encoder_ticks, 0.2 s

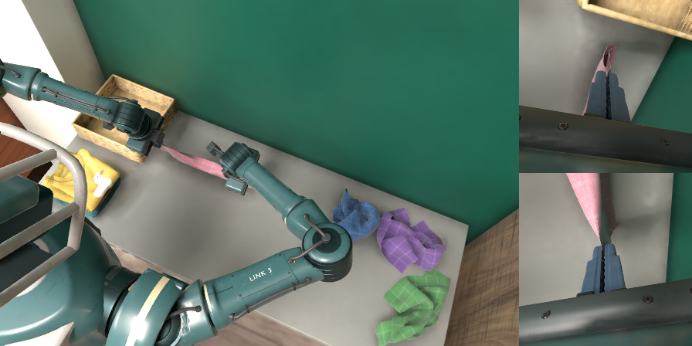R joints 102 48 -113 112 -105 66 -23, 485 -200 905, 31 0 -95, 95 2 31, 2. L joints 102 25 -112 105 78 -68 -6, 484 70 907, 31 0 -95, 95 0 31, 2. Torso joints 371. Base. Camera -14 -397 1911, 46 15 -88, 39 -92 5
3213,2592,758,3322,859,2801,1785,2,3211,2333,772,3241,2932,1279,1975,2,371,0,0,2048

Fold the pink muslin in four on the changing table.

3206,2622,748,3393,814,2806,1836,0,3207,2340,762,3312,2888,1269,2047,0,371,0,0,2048
